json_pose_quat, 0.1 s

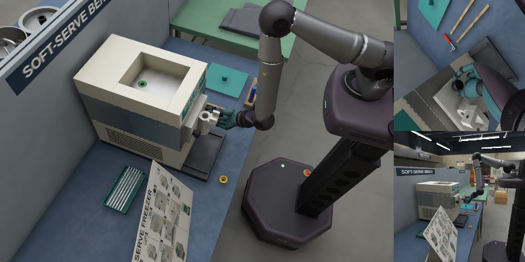R 535 89 255, 100 -4 -3, -4 -34 -94, 4, tips -1 33 125, 31 60 125, 6 45 70, -10 42 62, -21 41 56. Base. Camera 405 802 1188, 14 -53 -83, -95 -31 4
{"arm": {"position": [0.535, 0.089, 0.255], "rotation": [0.388, -0.578, 0.423, -0.581], "gripper": 0.004, "thumb": [-0.001, 0.033, 0.125], "index": [0.031, 0.060, 0.125], "middle": [0.006, 0.045, 0.070], "ring": [-0.010, 0.042, 0.062], "little": [-0.021, 0.041, 0.056]}, "base": [0.000, 0.000, 0.000]}

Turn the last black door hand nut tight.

{"arm": {"gripper": 0.000, "thumb": [0.014, 0.044, 0.124], "index": [0.024, 0.048, 0.121], "middle": [0.006, 0.045, 0.069]}}
